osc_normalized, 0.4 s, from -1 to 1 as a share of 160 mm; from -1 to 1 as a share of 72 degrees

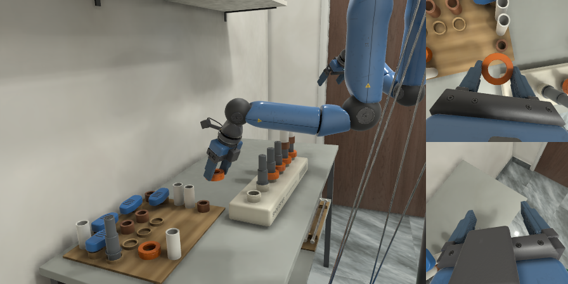R 489 -398 370, 65 -29 -71, -40 -91 0, 94. L 418 409 171, 44 2 -90, 3 -100 0, 57. Base. Camera -314 1080 542, 71 -65 -27, -68 -73 -5

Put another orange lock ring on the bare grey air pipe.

[0.000, 0.000, 0.000, 0.000, 0.000, 0.000, -1.00, -0.108, -0.479, 0.299, 0.004, 0.004, -0.060, -0.01, 0.000, 0.000, 0.000]
